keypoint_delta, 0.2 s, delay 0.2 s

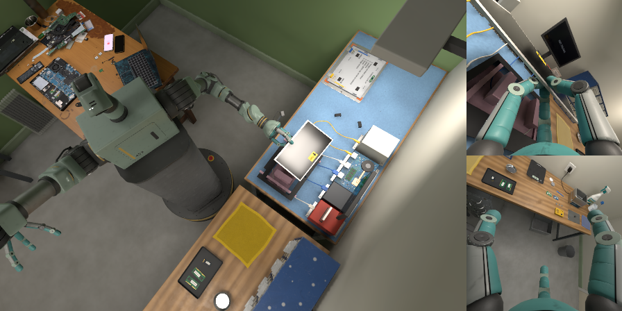R -803 927 -10, 48 63 -61, -75 -8 -66, 142, tips 0 -82 147, 71 41 147, -71 41 147. L 140 1227 467, 76 9 -64, 5 -100 -8, 0, tips 0 11 146, 4 -3 146, -6 -3 145. Base. Camera 1379, -10 94 32, 99 11 0

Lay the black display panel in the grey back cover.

R501500500 L584513557494487488489546500t500475484i471518473m529516474
